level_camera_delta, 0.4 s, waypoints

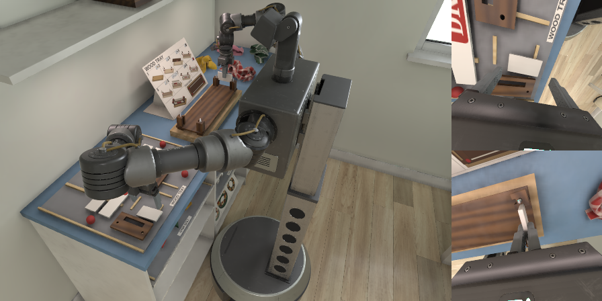R 20 816 1535, 0 100 0, 39 0 92, 7. L -257 861 675, 11 99 -5, 91 -12 -39, 97. Base. Camera 948, 2 67 74, 100 -3 0

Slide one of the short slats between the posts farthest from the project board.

R500504500500500500493 L500500500 B500500500
